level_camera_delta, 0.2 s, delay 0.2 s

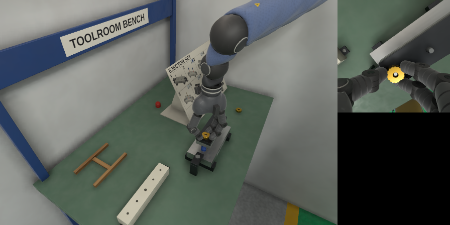R 125 513 510, 1 100 -1, 94 0 34, 17, tips 0 -21 177, 15 19 178, -15 18 177. Base. Camera 655, -1 63 78, 100 1 0

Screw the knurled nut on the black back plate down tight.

R500500506501587500483t500521492i500485495m500488496 B500500500
